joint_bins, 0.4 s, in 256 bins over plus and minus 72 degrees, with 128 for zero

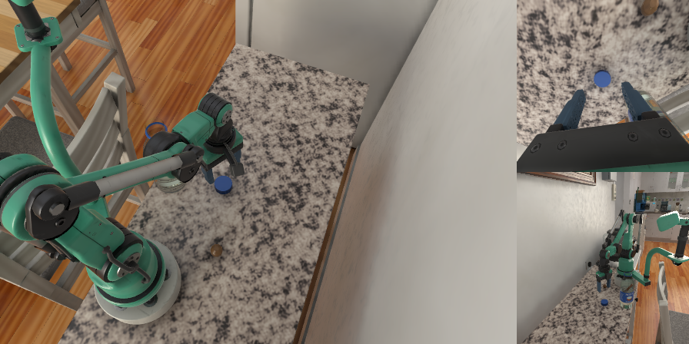R joints -30 -5 129 -1 88 -75, 211 119 917, 4 0 -100, -97 -26 -4, 52. Camera 96 -217 1534, 25 43 -87, 91 -41 6

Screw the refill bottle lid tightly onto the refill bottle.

126 157 158 129 131 114 174
